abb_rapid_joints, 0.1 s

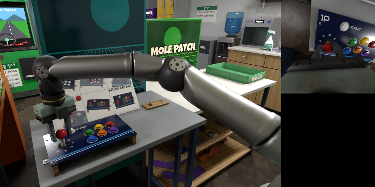R joints -18 62 60 50 -50 89 -139, 566 431 96, 0 0 -100, 31 -95 0, 43. Torso joints 450. Base. Camera -17 490 456, 78 -50 -38, -54 -84 -1
MoveAbsJ [-17.6,61.6,60.3,49.9,-49.9,88.5,-138.7], vmax, fine, tool0;
g_MoveTo 42.9;
Set_torso [450.3];
Set_base [0.0,0.0,0.0];

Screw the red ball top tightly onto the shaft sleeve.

MoveAbsJ [-17.5,61.7,60.8,50.0,-50.4,88.6,-143.5], vmax, fine, tool0;
Set_base [0.0,-0.1,0.0];
